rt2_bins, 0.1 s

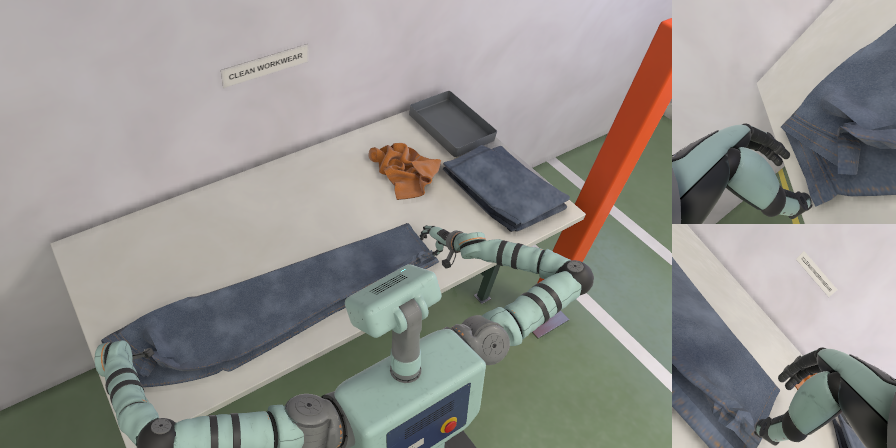R 466 -417 113, 31 2 -95, 95 5 31, 48, tips 13 9 105, 18 70 105, 4 69 105. L 547 540 104, -6 0 -100, -99 -13 6, 45, tips 13 -11 105, 17 -68 105, 3 -70 105. Base. Camera -381 490 1554, 55 -36 -75, -52 -85 3

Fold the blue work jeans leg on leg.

0 128 128 128 128 128 128 103 128 128 128 128 128 128 128 128 128 130 125 127 129 126 139 133 128 121 127 128 133 127 128 131 127 128 128 128
